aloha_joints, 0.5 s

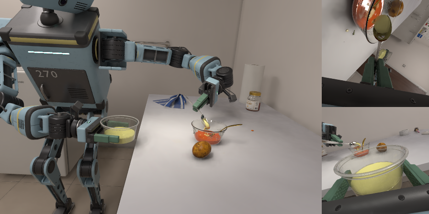R joints 76 -16 -69 61 -63 17 -84, 459 351 792, 11 99 0, 99 -11 0, 103. L joints 131 119 -106 86 150 -74 11, 317 615 848, 62 -62 -48, 51 -16 85, 7. Torso joints 297. Camera 1107 474 1074, -96 1 -28, -1 100 5
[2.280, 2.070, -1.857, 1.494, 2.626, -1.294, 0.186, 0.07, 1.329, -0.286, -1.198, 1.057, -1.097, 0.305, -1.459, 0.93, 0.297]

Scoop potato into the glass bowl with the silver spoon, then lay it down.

[2.571, 2.116, -2.043, 1.416, 2.713, -1.365, 0.433, 0.00, 1.324, -0.287, -1.194, 1.054, -1.096, 0.309, -1.465, 0.88, 0.298]
